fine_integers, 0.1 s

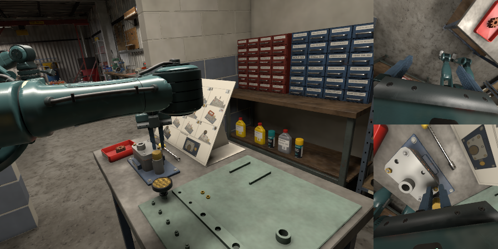R 485 -138 81, 0 0 -100, 69 -72 0, 17. L 336 319 213, 0 0 -100, 0 -100 0, 110. Base. Camera 11 -631 376, 75 57 -33, 58 -81 -10
48529,-13754,8102,-29129,-11754,-41,1697,33645,31870,21346,31410,12,-24,11000,0,0,0

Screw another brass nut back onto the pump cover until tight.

48523,-13760,8095,-29122,-11766,-42,0,33680,31854,21353,31410,12,-20,11000,-1,-2,0
